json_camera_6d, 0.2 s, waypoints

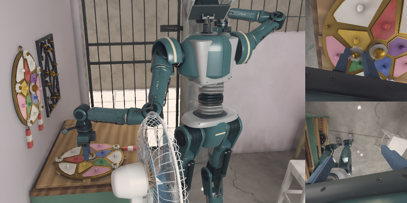R 418 -338 1772, 1 94 34, 89 -16 42, 110. L -294 242 1293, 1 94 35, -3 -35 94, 30. Base. Camera 753, -1 -94 -34
{"right": {"position": [0.418, -0.338, 1.772], "rotation": [-0.449, -0.302, 0.841, 0.893, -0.164, 0.418], "gripper": 0.110}, "left": {"position": [-0.294, 0.242, 1.293], "rotation": [-1.000, 0.023, -0.020, -0.027, -0.349, 0.937], "gripper": 0.030}, "base": [0.000, 0.000, 0.000]}

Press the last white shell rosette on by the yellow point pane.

{"right": {"position": [0.418, -0.338, 1.772], "rotation": [-0.449, -0.303, 0.841, 0.893, -0.165, 0.418], "gripper": 0.110}, "left": {"position": [-0.316, 0.274, 1.250], "rotation": [-0.946, 0.119, -0.300, -0.323, -0.321, 0.891], "gripper": 0.000}, "base": [0.000, 0.000, 0.000]}
